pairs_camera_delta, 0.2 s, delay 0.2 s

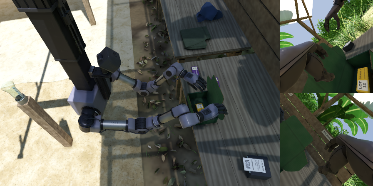R 452 118 1152, 75 29 59, 55 -77 -32, 60, tips 15 10 124, 24 84 126, 5 84 125, -14 85 122, -36 84 109. L 414 -25 1379, 67 66 33, -35 -11 93, 60, tips 15 -9 124, 24 -84 125, 5 -84 125, -14 -85 121, -36 -84 110. Base. Camera 1346, -11 -58 -81

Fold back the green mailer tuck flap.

R: position x=+0 y=-1 z=+0 rotation rx=+0.1 ry=+0.1 rz=-0.1 grip=-1 thumb thumb_x=+0 thumb_y=+0 thumb_z=+0 index index_x=+0 index_y=+0 index_z=+0 middle middle_x=+0 middle_y=-1 middle_z=+0 ring ring_x=+0 ring_y=+0 ring_z=+0 little little_x=+0 little_y=+0 little_z=+0 | L: position x=+1 y=-1 z=+0 rotation rx=+0.1 ry=-0.1 rz=-0.1 thumb thumb_x=+0 thumb_y=+1 thumb_z=+0 index index_x=+0 index_y=-1 index_z=+0 middle middle_x=+0 middle_y=-1 middle_z=+0 ring ring_x=+0 ring_y=+0 ring_z=+0 little little_x=+0 little_y=+0 little_z=+0 | base forward=+32 left=-74 turn_left=+11.6
